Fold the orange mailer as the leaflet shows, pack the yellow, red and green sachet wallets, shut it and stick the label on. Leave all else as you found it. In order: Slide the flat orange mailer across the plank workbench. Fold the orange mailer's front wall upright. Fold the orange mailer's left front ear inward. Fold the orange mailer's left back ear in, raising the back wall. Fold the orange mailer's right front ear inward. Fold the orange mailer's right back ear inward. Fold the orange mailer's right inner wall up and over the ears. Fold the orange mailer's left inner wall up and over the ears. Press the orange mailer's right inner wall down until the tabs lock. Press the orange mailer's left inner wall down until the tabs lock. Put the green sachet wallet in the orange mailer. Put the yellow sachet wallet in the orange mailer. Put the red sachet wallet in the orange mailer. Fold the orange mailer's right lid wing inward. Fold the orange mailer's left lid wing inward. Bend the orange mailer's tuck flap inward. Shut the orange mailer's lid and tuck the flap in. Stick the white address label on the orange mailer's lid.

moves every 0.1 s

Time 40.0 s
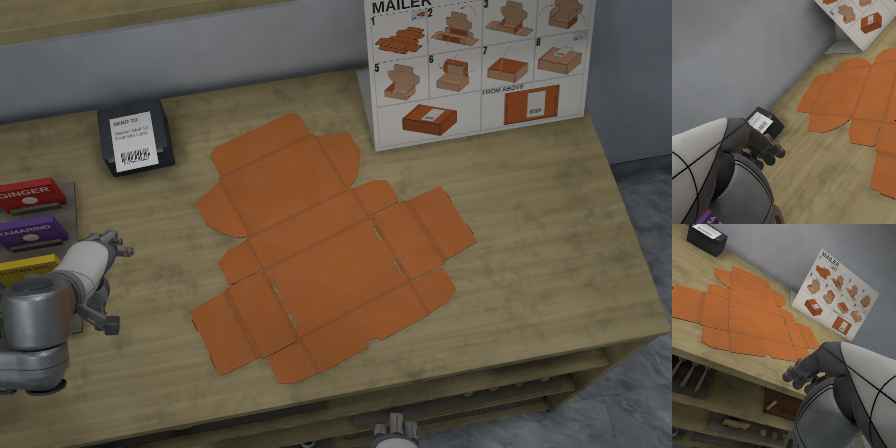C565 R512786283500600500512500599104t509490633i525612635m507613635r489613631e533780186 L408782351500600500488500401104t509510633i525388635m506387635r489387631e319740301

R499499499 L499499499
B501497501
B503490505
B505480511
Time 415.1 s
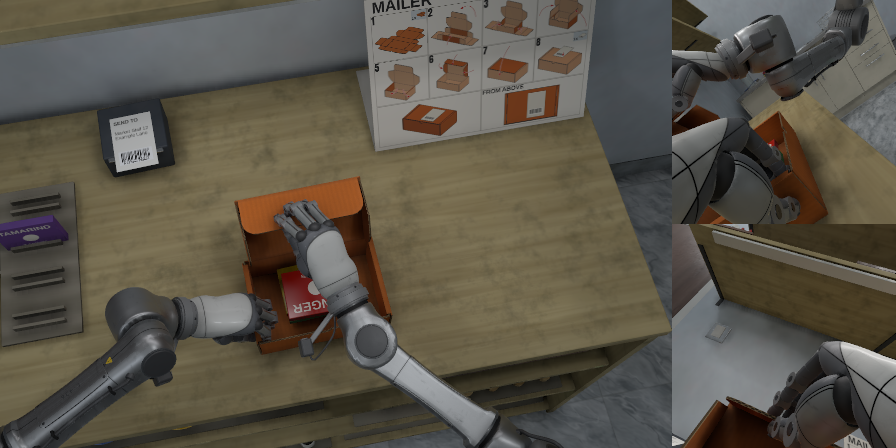C565 R475774376449543575489411543000t517542634i525556635m506560635r488560632e572798279 L462813341529595507407530478004t517461633i525442636m506441635r489439632e368773267

Rt504532484e500501499 Lt493473489
R499508499497499501500t504532484r500494497 Lt493473489
Rt504532484 Lt493473488m500513493
Rt504532484r500495498 Lt493473488
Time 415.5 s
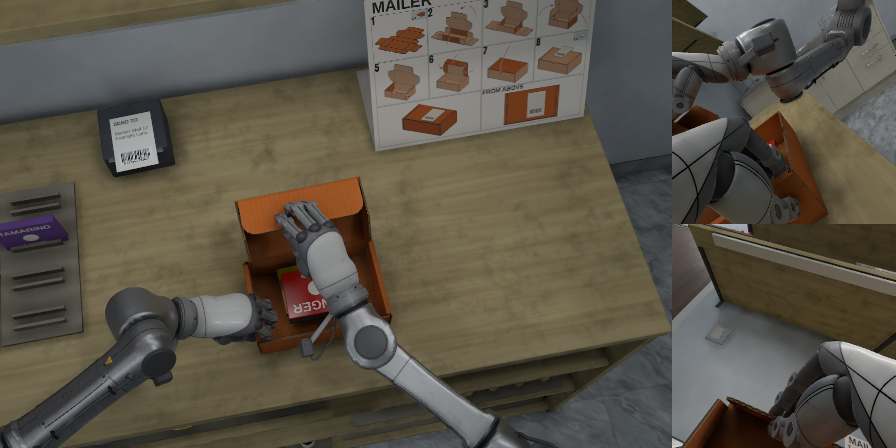C565 R475774375448541575490410543000t517542634i523556635m506560635r489560631e571799278 L462813341530595507407530478004t517461633i525442636m506441635r489439632e368773267

R499508500t504532484 Lt493473489
Rt504532484 Lt493473489m499512494
Rt504532484 Lt493473489
Rt504532484 Lt493473489
Rt504532484 Lt493473489m498511495
Rt504532484 Lt493473489
Rt504532484 Lt493473488i496519491
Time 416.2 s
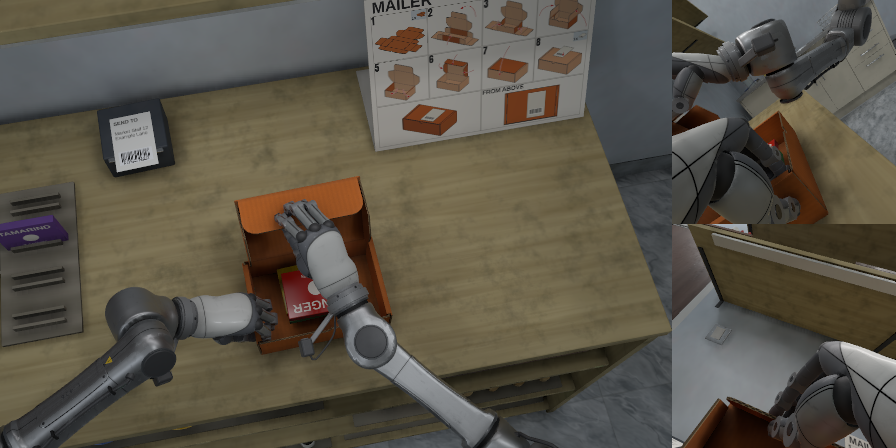C565 R475774376448541575490410543000t517542634i523556635m506560635r489560631e571799278 L462813341529595507407530477004t517461633i525442636m508441635r489439632e368773267

Rt504532484 Lt493473489m498512494
Rt504532484 Lt493473489i494517492
Rt504532484r500496498 Lt493471488i491513494m498510494r500504499
Rt504532484 Lt493472488i493516493
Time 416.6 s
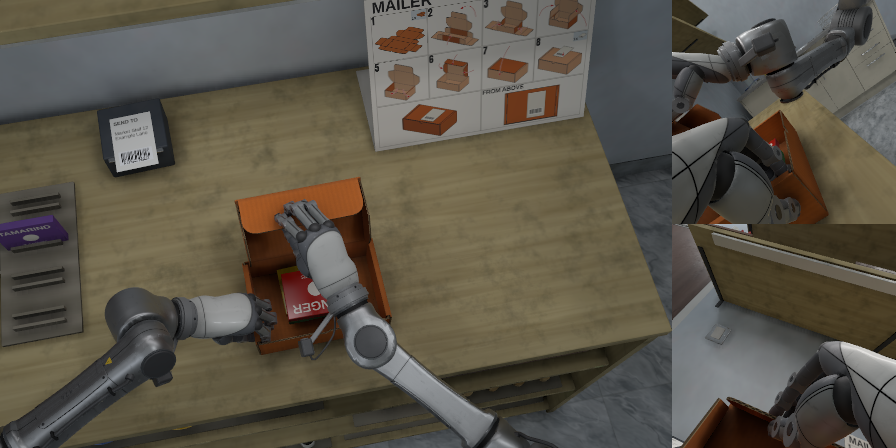C565 R475774376448542575490410543000t517542634i523556635m506560635r489560631e571799278 L462813341529595507407530477004t517462633i526442635m507441635r489439632e368773267

Rt504532484 Lt493472489i496519491m499512494r500505498
Rt504532484r500497499 Lt493473489i494518492r500506498
Rt504532484 Lt493473489i493517492
Rt504532484 Lt493472489i496519491
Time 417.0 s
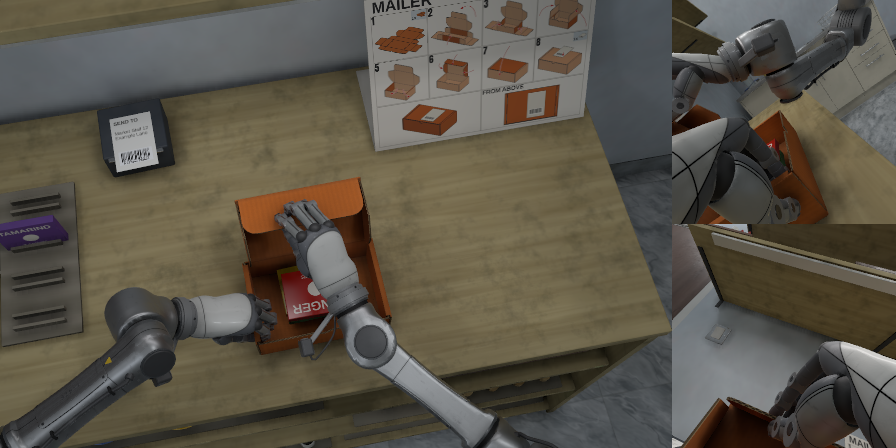C565 R475774376448542575490410543000t517542634i523556635m506560635r488560631e571799278 L462813341529595507407530477004t517462633i521442635m507441635r489439632e368773267

Rt504532484 Lt493472489i499521490
Rt504532484 Lt493472489i497520491m498511494
Rt504532484 Lt493472488i497519491
Rt504532484 Lt493472488i496518491m499512494
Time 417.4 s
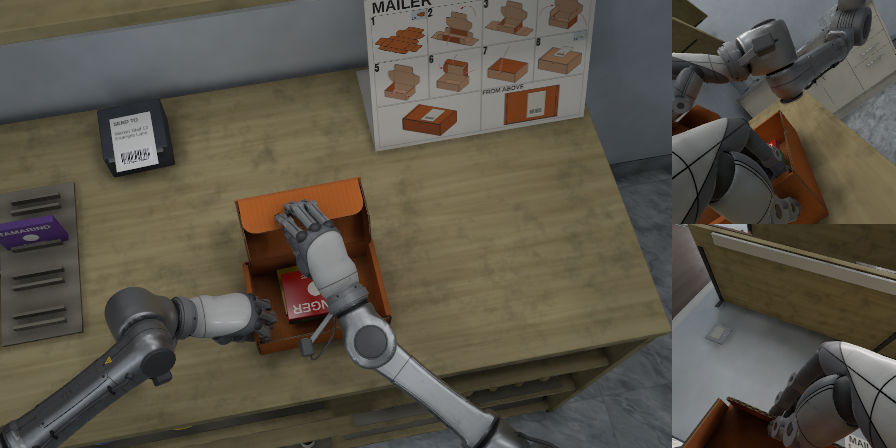C565 R475774376448542575490410543000t517542634i523556635m506560635r488560631e571799278 L462813341529595507407530477004t517462633i525442636m507441635r489439632e368773267

Rt504532484 Lt493472488i498520490
R500505498t504532484 Lt493472488i501522489
R501500494496501499500t504532484 Lt492472488
R501495490495502499500t504532484 Lt492472488i499520490m498511494
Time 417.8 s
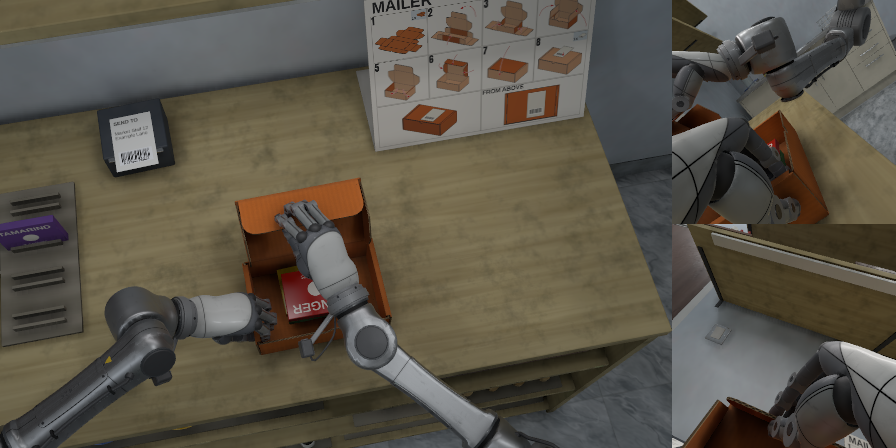C565 R475774375449542575490411544000t517542634i523556635m506560635r488560631e572798279 L462813341529595507407530478004t517462633i525443635m508441635r489439632e368773267

R502491487494502499500t504532484 Lt492472488i497518491
R502491486495502499500t503532484i497481491 Lt492472488i496517492
R503491486496501499500t503532484e510493506 Lt492472488i498519491m499512494
R503491485496501500500t503532484e510493505 Lt492472489i499521490
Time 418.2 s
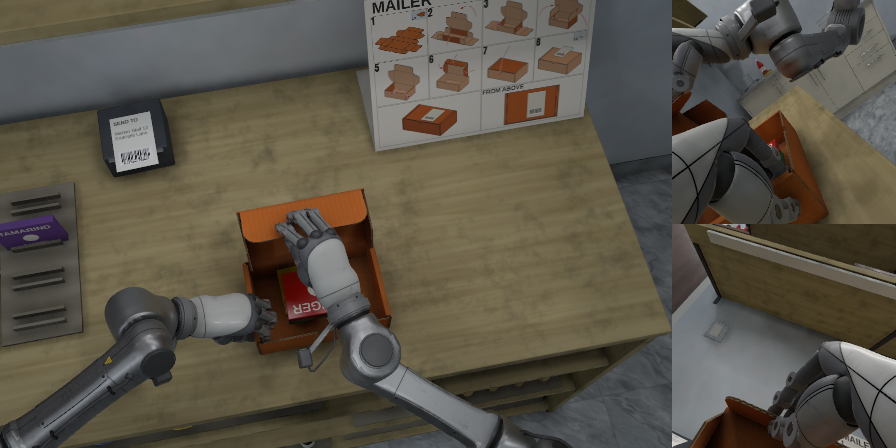C565 R477769369451547573490413549000t517542634i526555635m505558635r488559631e576796280 L462813341529595507407530478004t517462633i524442635m507441635r489439632e368773267

R502491484t503532484 Lt492473488i497519491r500506498
R502492486498500499500t504532484m500491496 Lt492472489i499520491m498511494
R501495492t504532484i493481491 Lt492472488i496516492
Rt504532484 Lt492472488i496517492
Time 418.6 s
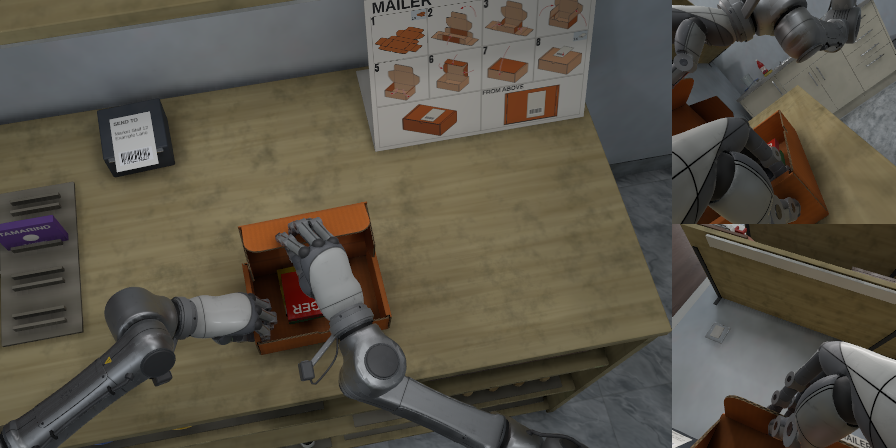C565 R477767364451549572490415552000t517543634i527555635m506557635r488559630e579794281 L462813341529595507407530477004t517462633i524442635m507441635r488440632e368773267

R500499499t504532484i493480490 Lt492472488i497518491m499512493
Rt504532484 Lt492472488i496516492
Rt502521491i496487494m500494497r500499500 Lt496482494i497511496m499508496r500504499
Rt500505499i499497499m500499500r500499500 Lt498496499i499503499m500502499r500501500
Rt500499500i501500500m500501500r500501500 Lt500501500i499500500m500499500r500499500
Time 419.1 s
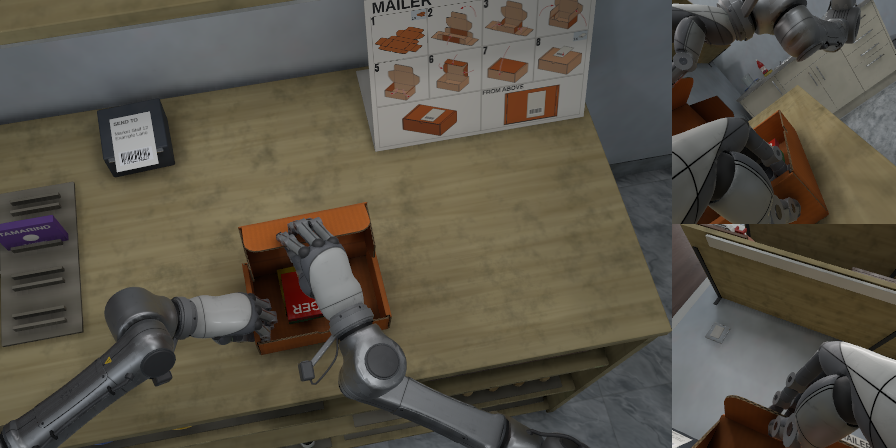C565 R477766364451549572490415552000t517542634i526556636m506558635r488559631e579794281 L462813341529595507407530477005t517462633i526442636m506441635r488439633e368773267

Ri501501500 Li500499500
Rt500500499m500501499r500502500 Lt500501500m500499500r500499499
Rt500500499i500501500m500501500r500502500 Li500499500r500499500
Rt500497500i500503500m500504500r500504500 Lt500503500i500497500m500496500r500496500
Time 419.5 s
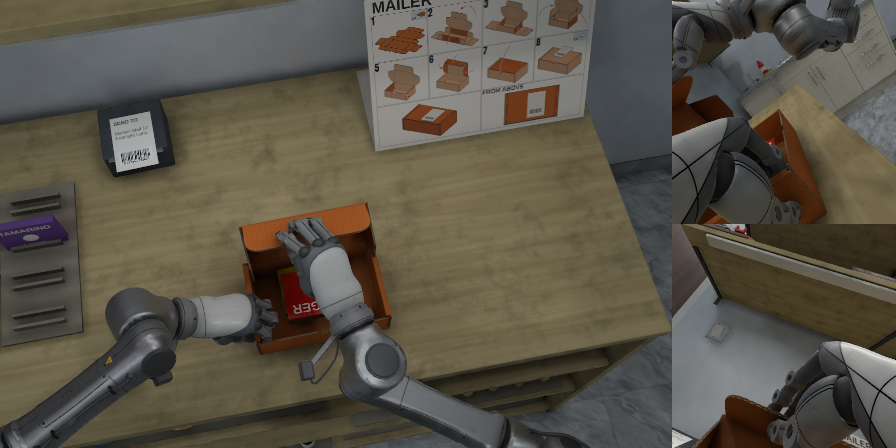C565 R477767364451550572490415552002t517540634i527558636m506559635r488560631e579794281 L462814341530595507407530477009t516464633i526440636m507439636r488437632e368773267

Rt499493500i499510499m500507500r500508500 Lt499508500i500488500m500491500r500491500
Rt498490500i499515499m500510500r500510501 Lt498512500i499486499m500488500r500489499
Rt498489500m500511500r500511501 Li499488500m500489500r500491499
Rt498489500i499510500m501511500r500511500 Lt499505501i499494500r500494500
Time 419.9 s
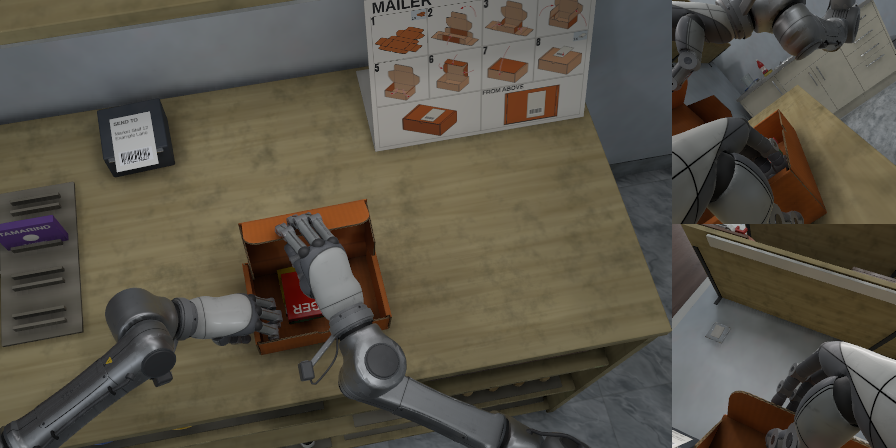C565 R477766364451550572490415552024t515531634i526572635m506570635r488571631e579794281 L462814341530595507408530477032t514475633i525426635m507427636r488427631e368773267

Rt499491500i499507500m501509500r500510500 Lt500500501
Rt499495500r500505500
Rr500501500 Lt500498500
hold
hold
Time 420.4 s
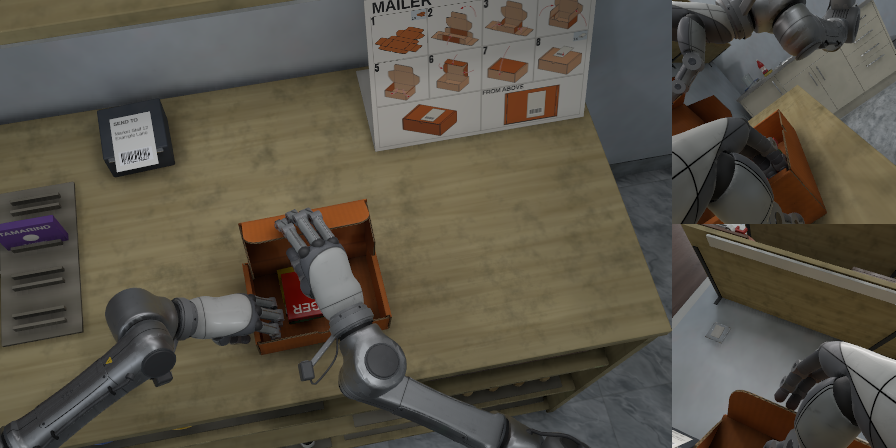C565 R477766364451550572490415552040t514522634i525578635m507579635r488579631e579794281 L462814341530595507408531477034t514475634i525424636m507424636r488424632e368773267

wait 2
R502498496 L500496499
R508491487 L499486499
R514485479 L496475498
R516483476e517494494 L490466496
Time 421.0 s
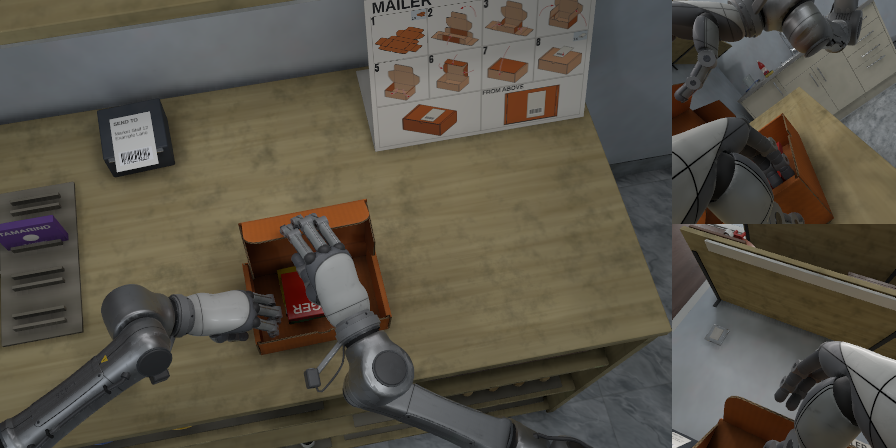C565 R480764361451550572490415552040t514522634i525578635m507579635r488579631e582793279 L461810341530595507408531477034t514475634i525424636m507424636r488424632e366771267

R514485478e515494496 L480466494
R507491487 L464475493
R502497496 L452486490
L447491489
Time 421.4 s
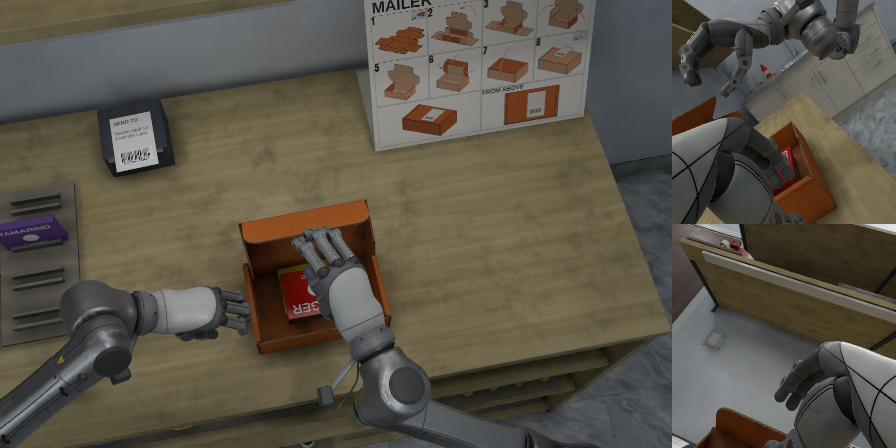C565 R484760354451550572490415552040t514522634i525578635m507579635r488579631e586792278 L448798338529595507408530477034t514475634i525424636m507424636r488424632e356763262

L453493490
L473495494
hold
hold
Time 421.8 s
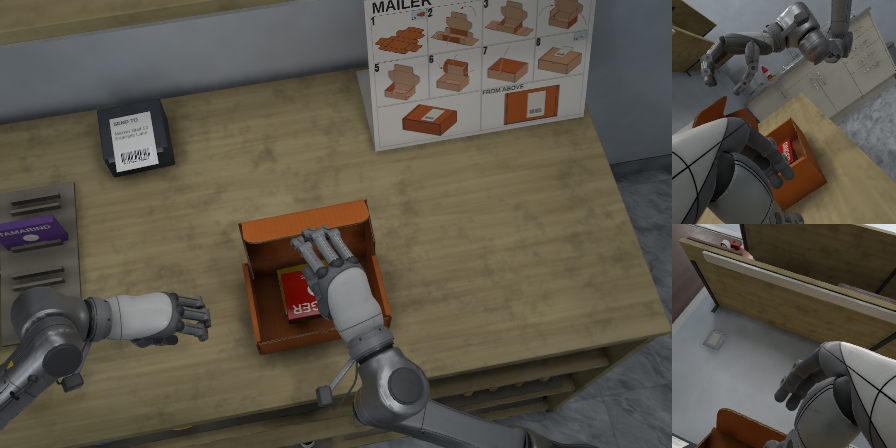C565 R484760354451550572490415552040t514522634i525578635m507579635r488579631e586792278 L435796336530595507408531477034t514475634i525424636m507424636r488424632e349759256

L501500500
L500500499
hold
L500500498
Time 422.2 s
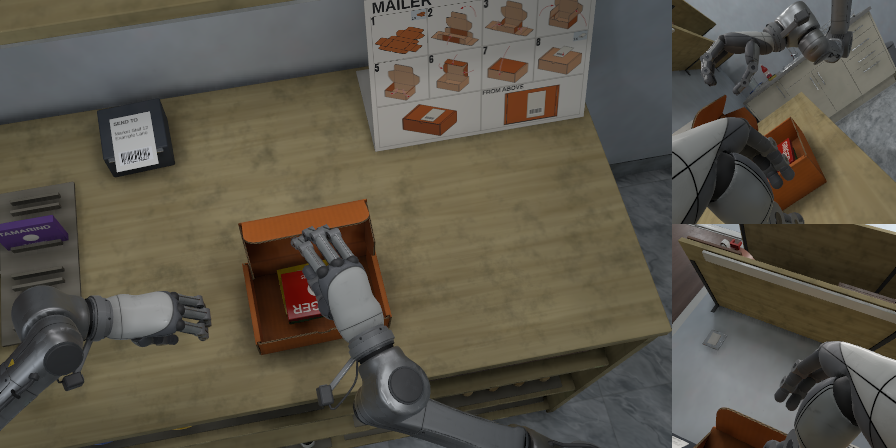C565 R484760354451550572490415552040t514522634i525578635m507579635r488579631e586792278 L435796336530595507408531477034t514475634i525424636m507424636r488424632e350759256

hold
L500500499
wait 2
R501477496t500499500i500502500m500502500r500501500 L500500515498502500500t500499500i500502500m500501500r500502500
R502457494498501499500t499496500i500505500m500505500r500505500e498482534 L499500531496503500500t501496500i500505500m500505500r500505500
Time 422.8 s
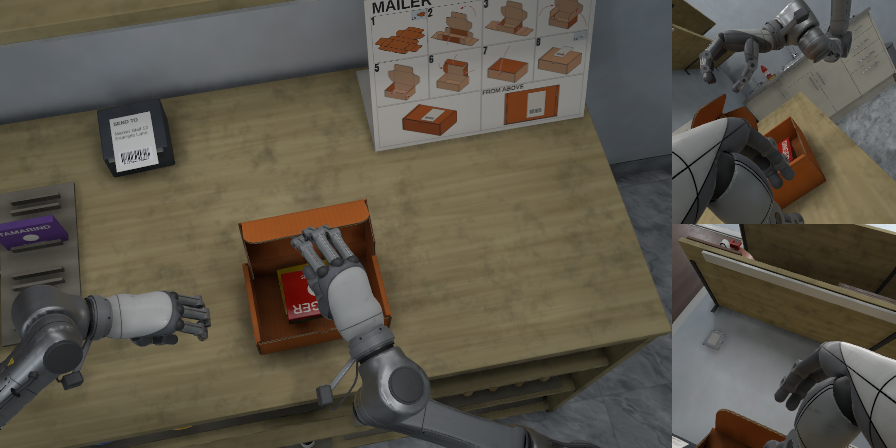C565 R484756354451549572490415551041t514522634i525579635m507579635r488579631e586791280 L435797338530595506407530478034t514474634i525425636m507424636r488424632e351759258

R501460501492502496500t499493500i500508500m500508500r500508500e495473548 L499500540495504499500t501495500i500506500m500505500r500506500
R499475509487502493500t499492500i500508500m500508500r500508500e491470551 L500501540495504499500t501495500i500506500m500506500r500506499
R497487512485502492500e488471547 L500500539495504499500t501496500i500506500m500506500r500506499
R498494512484503491500 L499500538495504500500t501496500i500506500m500506500r500506500
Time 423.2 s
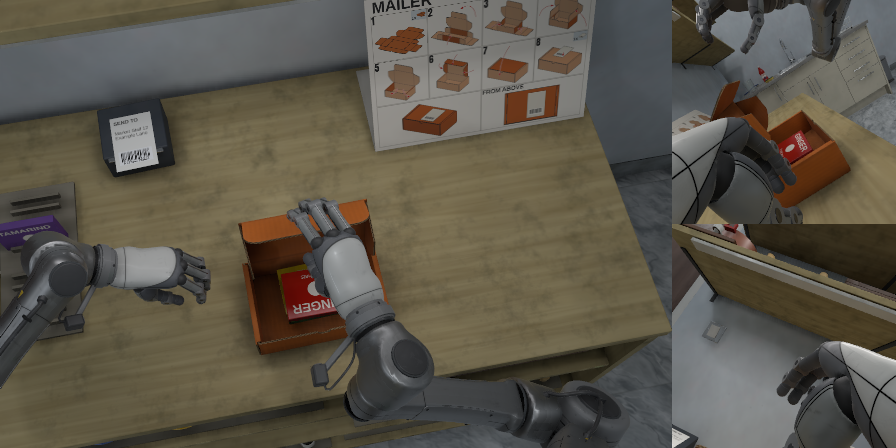C565 R484745357457564564485425565058t513514634i525588635m507588635r488588631e583780299 L434797355532595496407531481021t515469634i525432636m507432636r488432631e361757274

R498497513484503491500 L500500538496503500500t501496500i500506500m500506500
R498497514484503491500 L503502537496503500500t501496500i500506500m500506500r500505500
R498498515484503491500 L508507534497503500500t501496500i500506500m500506500r500506500
R497498515484503490500 L514513531t501496500i500507499m500506499r500505500
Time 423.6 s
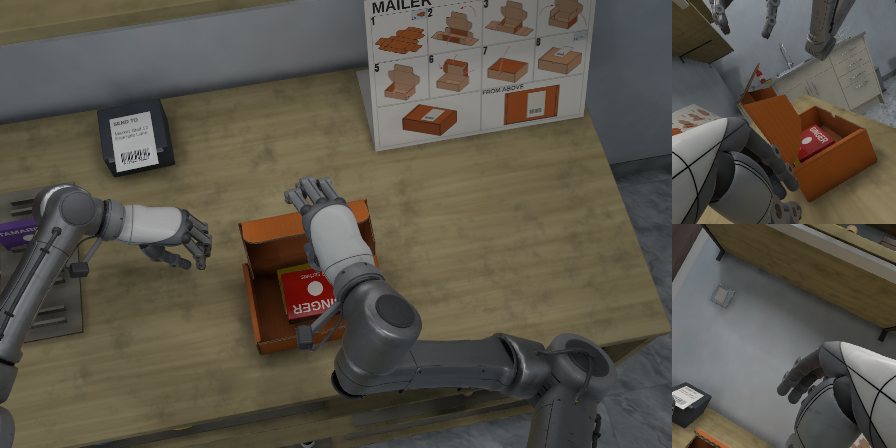C565 R483746363469582548479445581059t512513634i525589635m507589635r488589631e577769313 L436799370533594488406531484008t516464634i525440636m507439636r488438631e376753291

R497498515483503491500 L519517526500500501500t501496500i500506499m500506499r500505500
R497497515484503491500 L523518521t501496500r500505500
R497498515484503491500e482473523 L527519516t501496500
R497499516484503491500 L531518511501500501500t501496500
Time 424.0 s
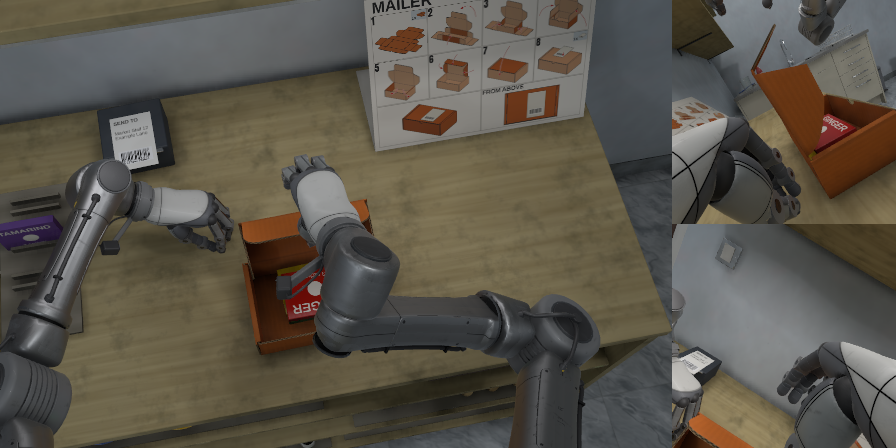C565 R482747369482595528477469592059t512513634i525589635m507589635r488589631e569758324 L445807380533593487406531484000t517459634i525445635m507445635r488445632e394751301

R497499516484503491500 L534515506t501496500
R497499516484503491500e484470518 L535513502t500498500i499500500
R496503516484503491500e490465517 L535512500t501492497i499505498m499502499
R496508516486503492500e493467514 L533511498t502481492i497511496m499506498
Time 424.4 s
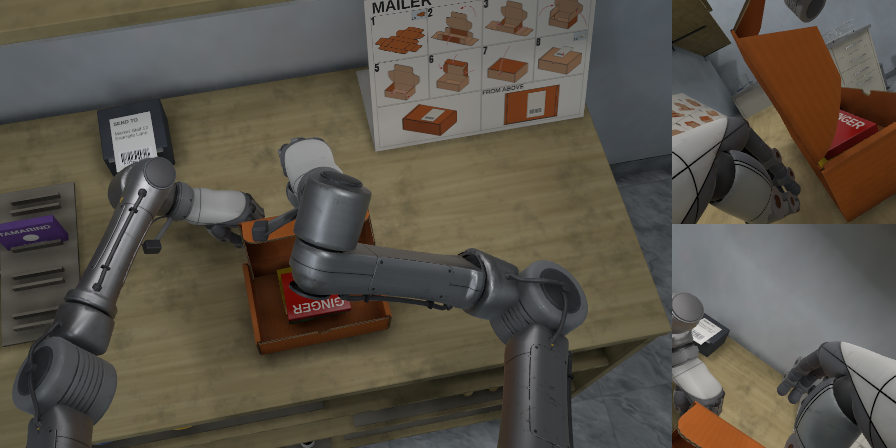C565 R482747375494600507478492597059t512513634i525589635m507589635r488589631e562746331 L458813382533594487406531485000t517457635i525445635m507445635r488445632e408751305

R498517514491502495500e499480507 L522506493t502478490i497513494m499507497
R499525510496501498500e503498500 L509501488t501488496i498508497m500503499
R498529507 L502499485t500498499i500503499m500499500e481510491
R497528505 L501498485t500501500i500502500
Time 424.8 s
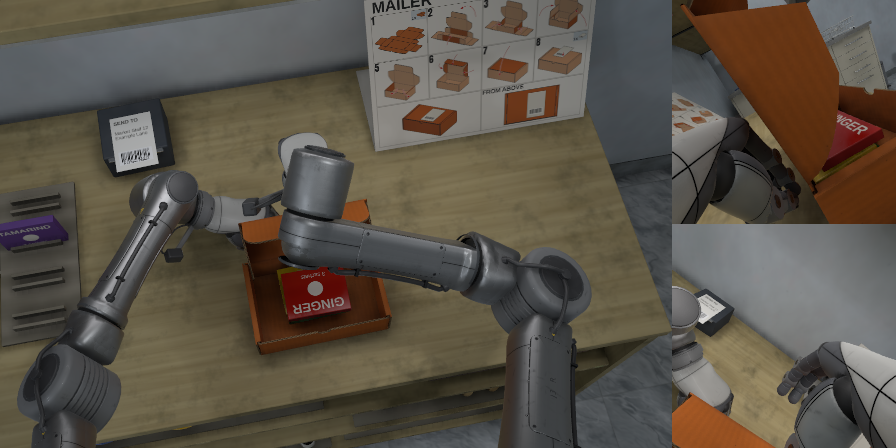C565 R481757380501600495481506598059t512513634i525589635m507589635r488589631e563742332 L466816379532594487406530485000t518454633i525445636m506447634r488445632e405755303

R498517503 L501498490
R500506500 L500499495i499502499
hold
R500499499
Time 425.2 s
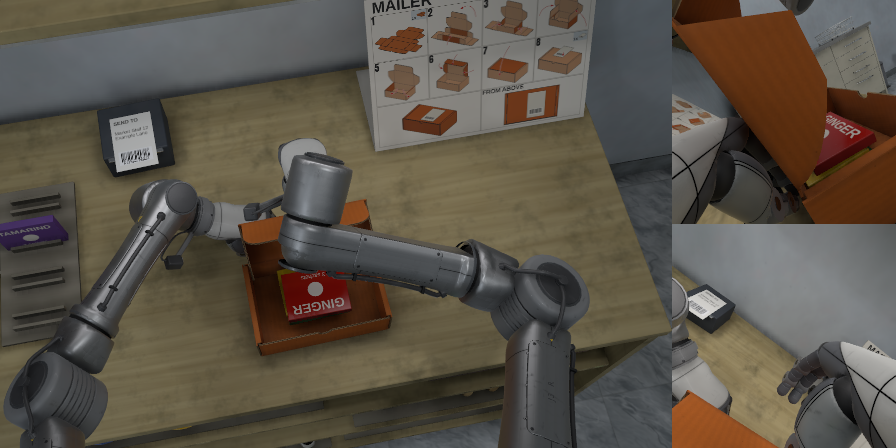C565 R481762381501600495481505598059t512513634i525589635m507589635r488589631e563745331 L466816377532594487406530484000t517456634i525445635m506447634r488445632e402757301

hold
hold
L500497498t500498499
R499499499
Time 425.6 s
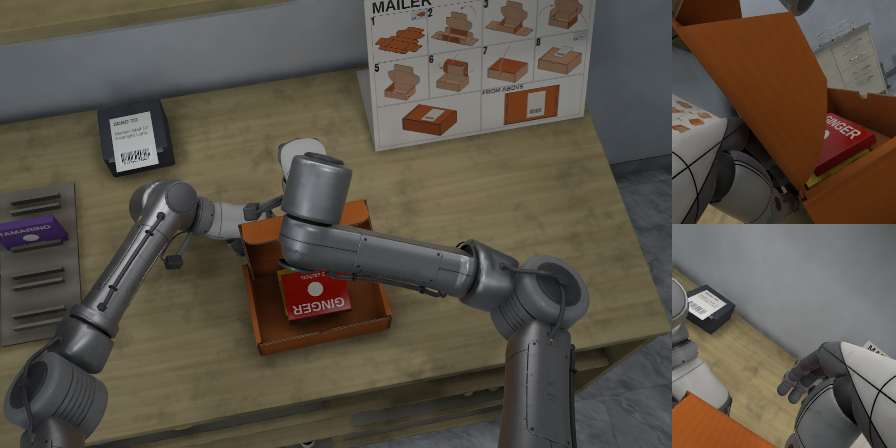C565 R481762381501600495481505598059t512513634i525589635m507589635r488589631e563745331 L466815377532594487406530484000t517456634i525445635m506447634r488445632e402757301

hold
hold
hold
R501504487 Lt500497500i499503499
R503509475 Lt500497500
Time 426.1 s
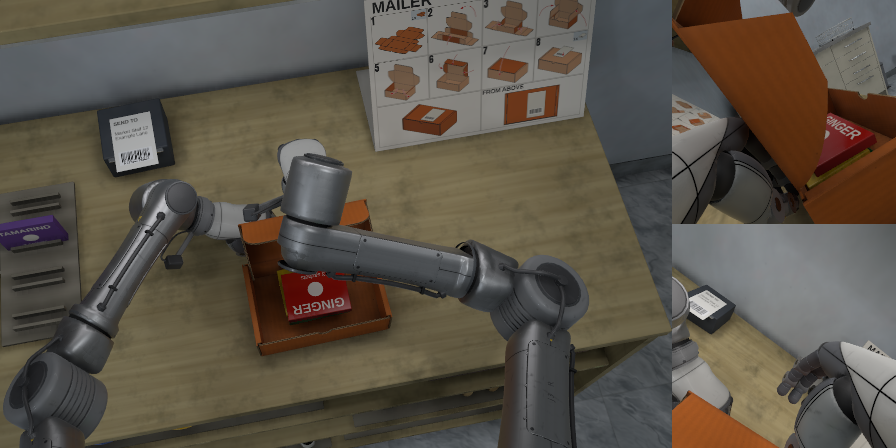C565 R481763380501600495481505598059t512513634i525589635m507589635r488589631e563746331 L466815377532594487406530484000t517456633i525445635m506447634r488445632e402757301

R505512469500499500500
R506512469 Lt500497499
R505513470 Lt500497499
R504513471 Lt500497499
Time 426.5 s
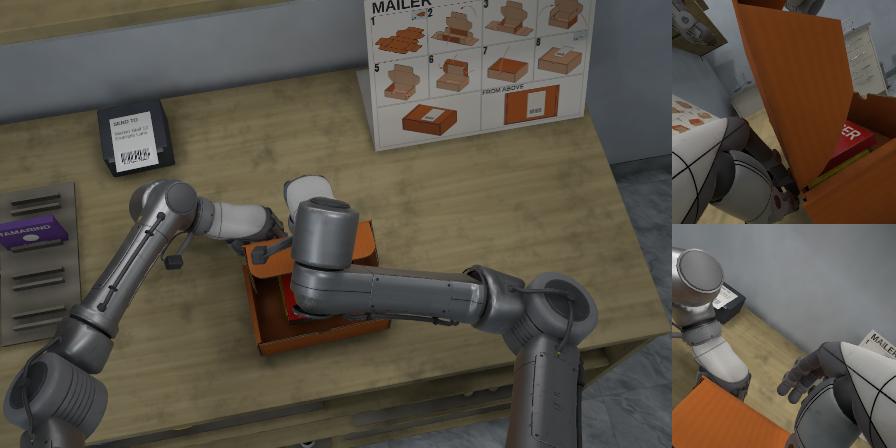C565 R483768368500600496480504598059t513514634i525589635m507589635r488589631e568752327 L466815377532594487406530484000t518456634i525445635m506446634r488445632e402757301

R504516472 Lt500497499
R505519475 Lt500497499
R504522477t500499501e509513490 Lt500498499i500502499
R504524479501499499500t500499501
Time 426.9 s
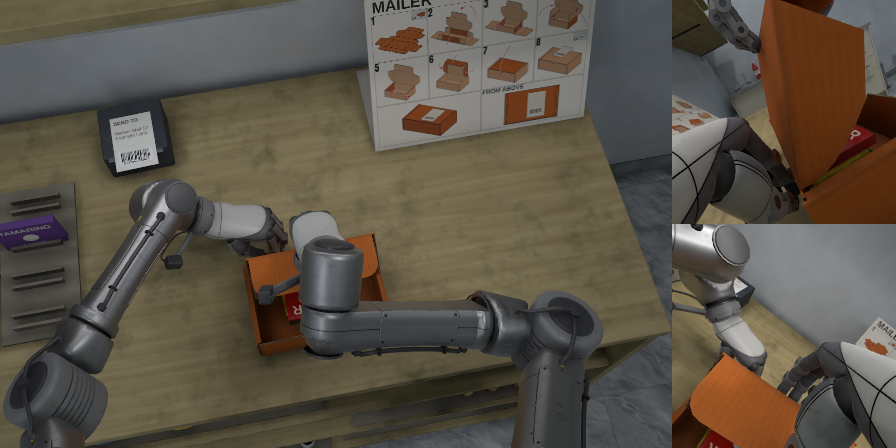C565 R485776357501600496480504598060t512513634i525589635m507589635r488589631e571758323 L466815377532594487406530484000t518456634i525445635m506446634r488445632e402757301

R503526482505499500500
R502527486509500502500
R502528491512500503500t500505500i500497501m500499500r500498500 Li499503499
R501529495514500503500t501509499i500495500m500498500r500495500
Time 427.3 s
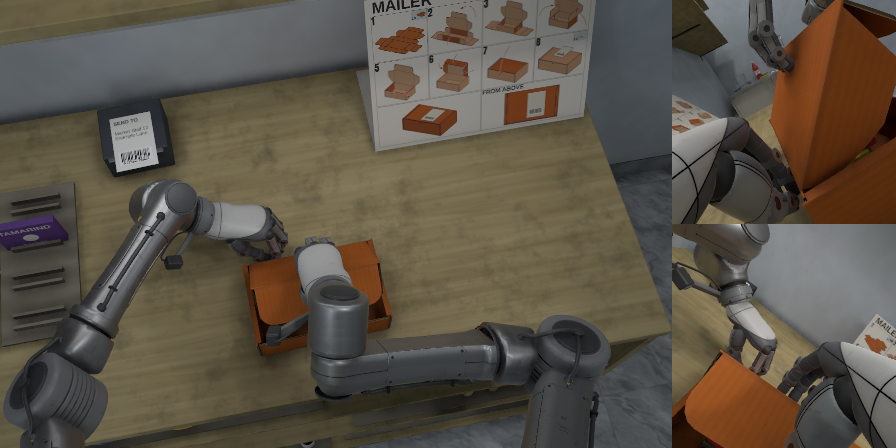C565 R486786352498600507480492598063t512510635i525589635m507590635r488588631e576766316 L466815377532594487406530484000t518456634i525445635m506446634r488445632e402757301

R500528497513500503500t501509499
R500524498511500502500t500508499m500498500 Lt500497499
R500515499507500501500t500506500r500499500
Rt500506500
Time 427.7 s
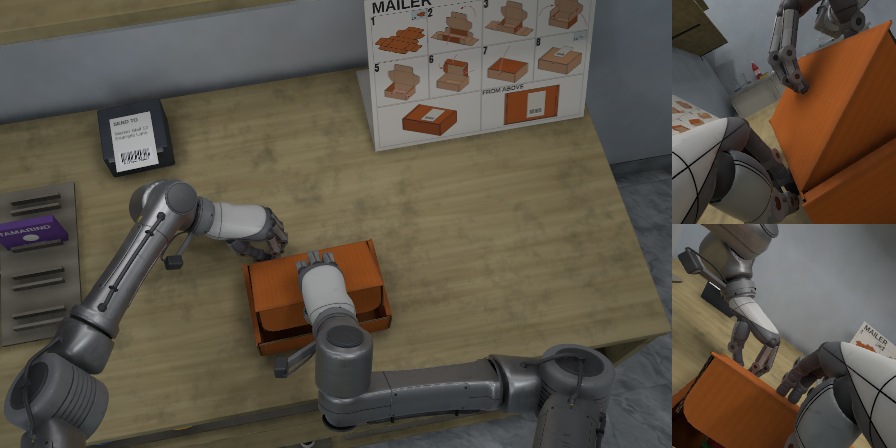C565 R486795352495597523480476595058t512512634i525586635m507588635r488584631e579773309 L466815377532594487406530484000t518456634i525445635m506446634r488445632e402757301

R499503501t500506500
Rt500506500
Rt500506500
Rt499503500i500501501m500501500
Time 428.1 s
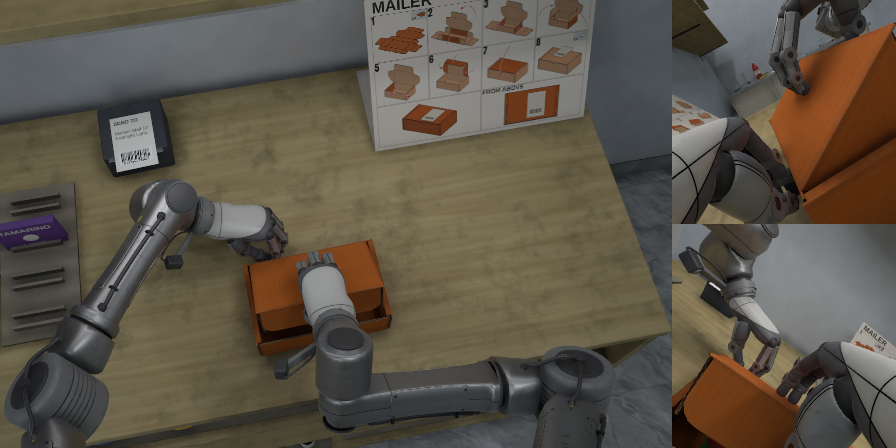C565 R486795352495597524480476595058t512512634i525586635m507588635r488584631e579773308 L466815377532594487406530484000t518456634i525445635m506446634r488445632e402757301

R500505499502499500500t499502500 Lt500498499
R501510497503499501500t499501500i500501500
R501512496500499500500t499501500r500501500
R501510497495500499500t500505500i500498500m500499500e501498501
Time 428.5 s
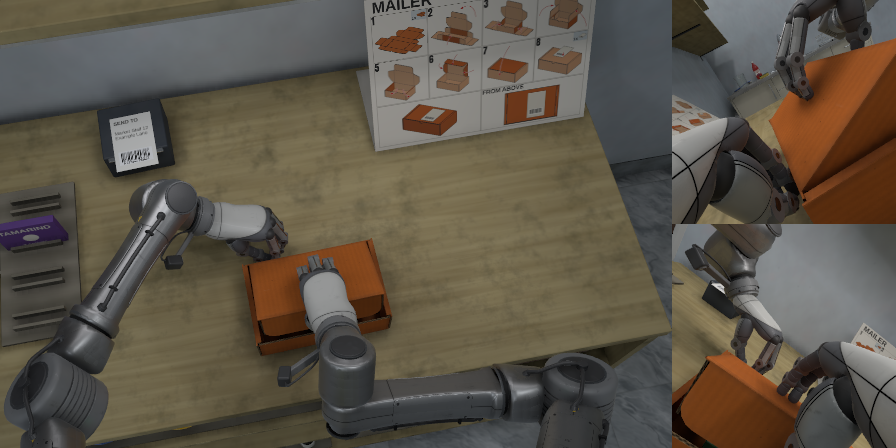C565 R486798351494596526479474594063t512509634i525588635m507590635r488585631e581775306 L466815377532594487406530484000t518456633i525445635m506447634r488445632e402757301

R501507499495500499500t500510499i500497500m500498500
Rt500510499r500499500 Lt500497499
Rt500510499 Lt500497500
Rt500509500 Lt500497500
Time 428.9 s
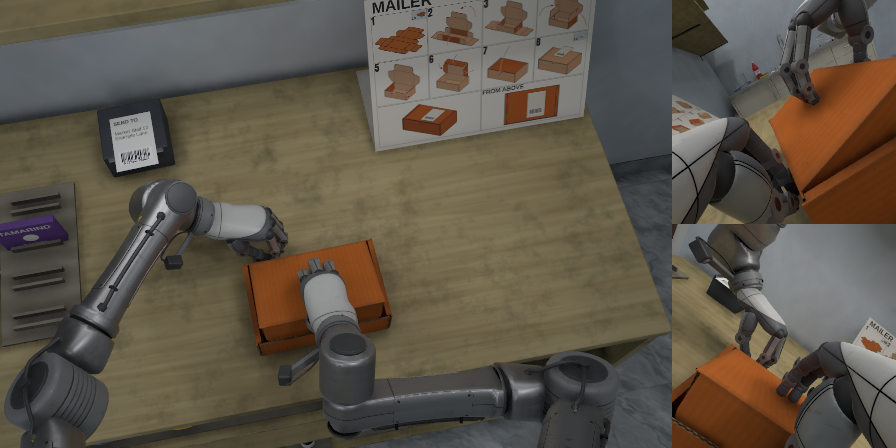C565 R487800350495597522479477595061t512511634i525587635m507590635r488584631e581774306 L466815377532594487406530484000t517456634i525445635m506446634r488445632e402757301

R500501501499500499500t500508500
R500501500498500499500t500508500r500499500 Lt500497499
R500498497492500498500t500508499i499498500
R500496494486500497500t500507500 Lt500498499i500502499
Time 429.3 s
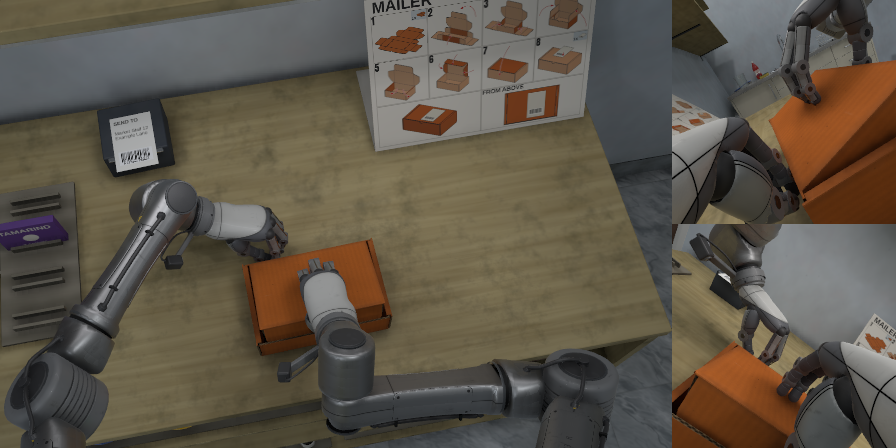C565 R487800349496598518479481596061t512513634i525588635m507591635r488584631e581773307 L466815377532594487406530484000t518456634i525445635m506446634r488445632e402757301

R500496492483500496500t499505500i499497500m499495500r500499500
R501499490484500496500t500505500i500495500 L499498498
R501504489488500497500t499496500i500502500m500499500r500506500
R502509489492500498500t499496500i501504500 Lt500497499i499503499
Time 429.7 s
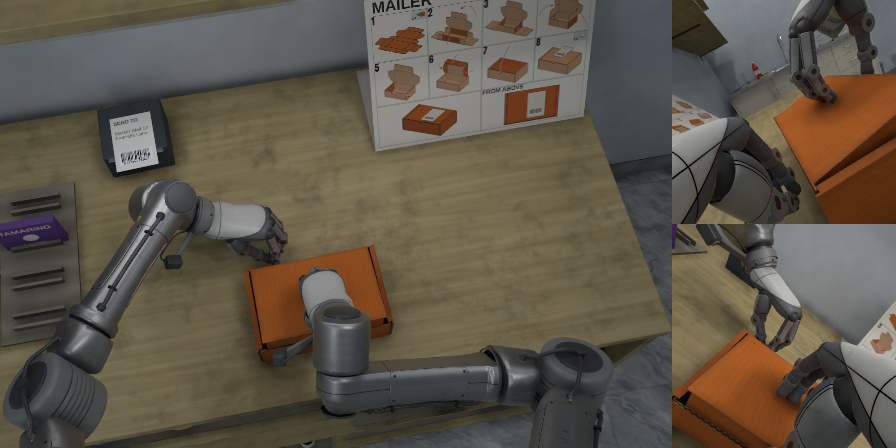C565 R487800345500600497478503598054t513517634i524586635m506588635r488584631e578771311 L466815377532594487406530485000t518456634i525445635m506446634r488445632e402757301

R502511491t499495500 L500499498
R501508495t500498500i500501500
Rm500498500
hold
Ri500499500
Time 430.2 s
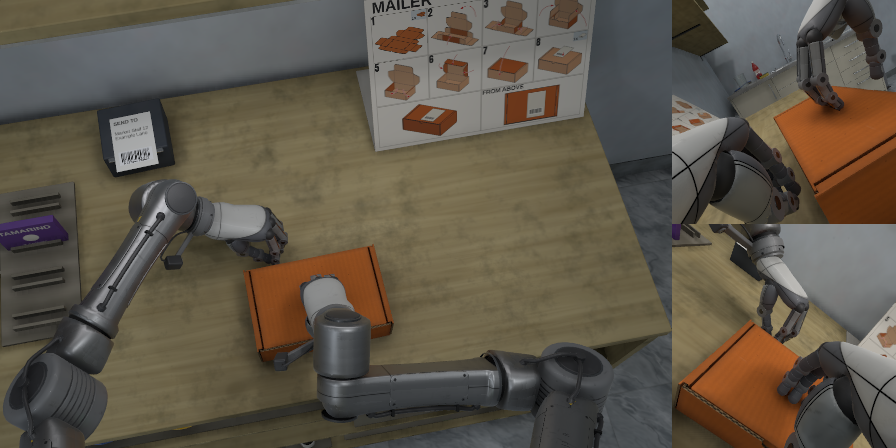C565 R488803343501600494478506597060t512512634i525589635m507589635r488589631e578773309 L466815377532594487406530484000t518456634i525445635m506446634r488445632e402757301

R500500498
R500501498i500499500
R501502497
R501503497
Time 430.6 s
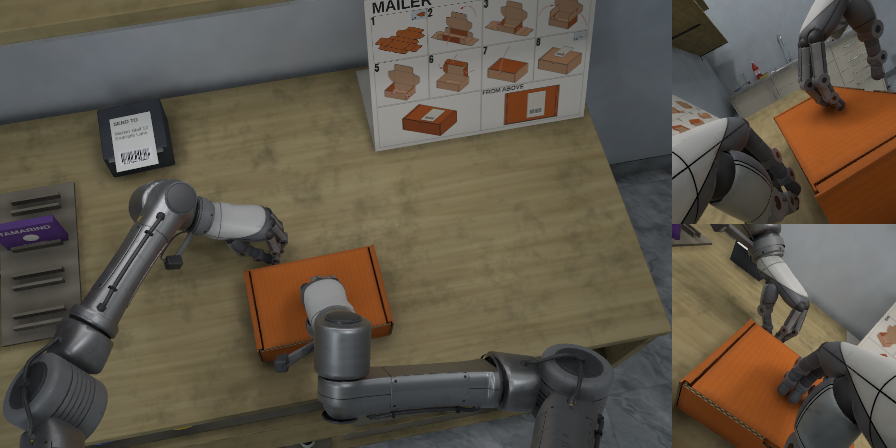C565 R488803342501600494478506597060t512512634i525590635m507588635r488589631e578773309 L466815377532594487406530484000t518456634i525445635m506446634r488445632e402757301

Ri500498500
Rm500501500
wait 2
R500487499499499499500t500502500i500497500m500498500r500498500 L499497500t500498500i499502500m500499501r500499500
R502475500500498500500t501505500i500495500m500495500r500495500 L498496502t499504500i500496500m501493501r500493500
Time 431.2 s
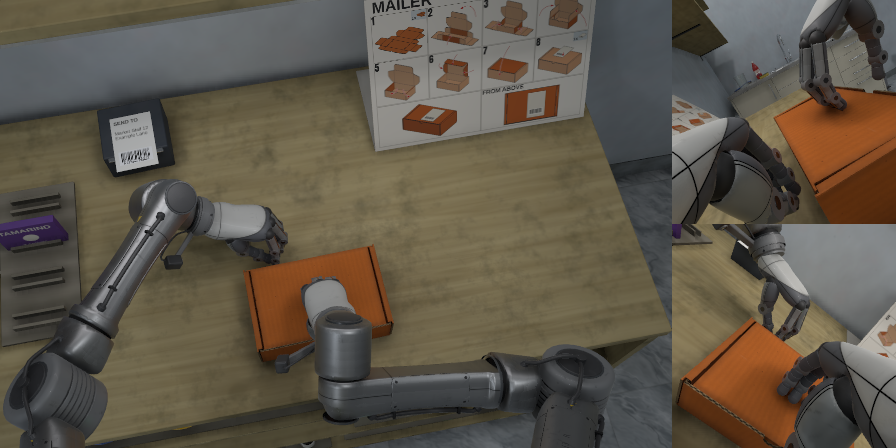C565 R488802342502600493478507597059t512513634i525588635m507588635r488589631e578773309 L466815377532594487406530484000t518456634i525445636m506446635r488445632e402757301

R508470506502494502500i500495500 L497495504500499500500t498512501i501487501m500489501r500489500
R515473511503488503500t501504500i500495500m500495500r500495500 L497495504t497516500i500482500m500486500r501487500
R521479515503485504500t501504500i500495500m500495500r500495500 L498494504m500487500r501491499
R523485517504483505500t501504500i500495500m500495500r500495500 L499494503501499500500m500491500r500491500
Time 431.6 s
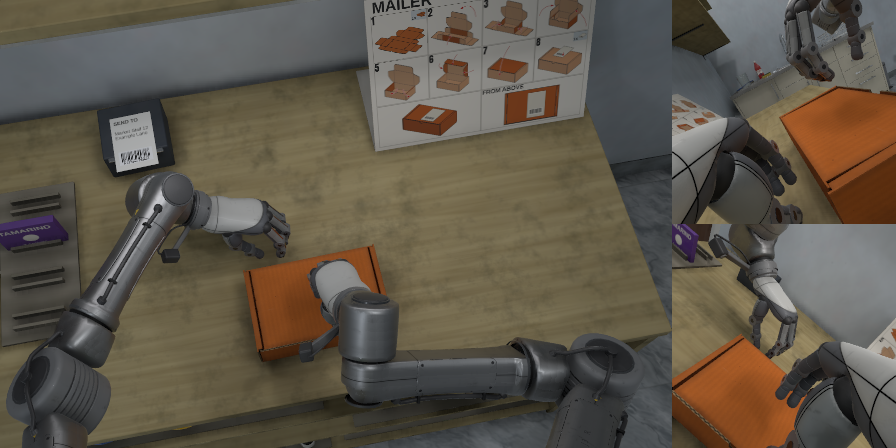C565 R492792346499600496466503594049t513518634i525582635m507583635r488583631e588765310 L465814379532594487406530484020t515468634i525430636m506433635r489433631e404755303

R523487518504483505500t501504500i500495500m500495500r500495500 L498495503m500495500
R523488518504483505500t501504500i500495500m500495500r500495500 L496495503500499500500
R523489518504482505500t501504500i500495500m500495500r500495500 L495493502
R523489518504482505500t501504500i500495500m500495500r500495500e532468487 L494491499
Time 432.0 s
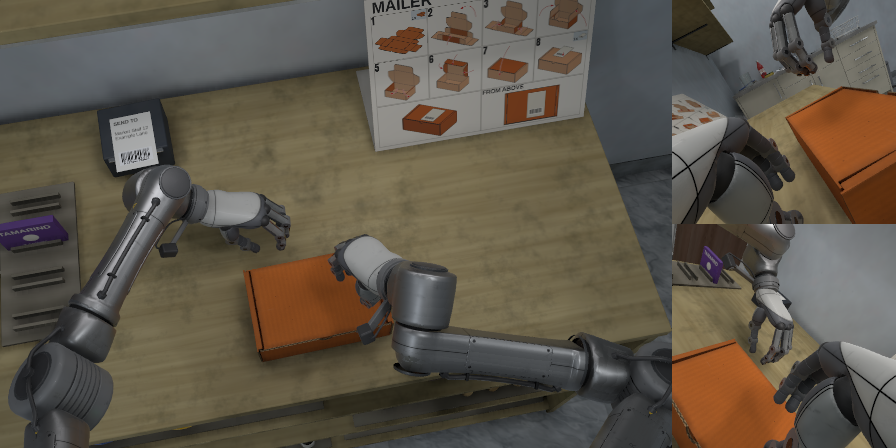C565 R503787355492600501441495581036t514523634i525575635m507575635r488576631e604754304 L464811382533594488406530482030t515472634i525426636m506426635r488426631e404753304

R521490517503482505500t501504500i500495500m500495500r500495500e527467490 L493489498
R520491515503483504500t501504500i500495500m500495500r500495500e522466493 L492489497
R519493513502482503500t501504500i500495500m500495500r500495500e516468496 L492488497
R518495512501482503500t501504500i500495500m500495500r500495500e510470500 L492489498
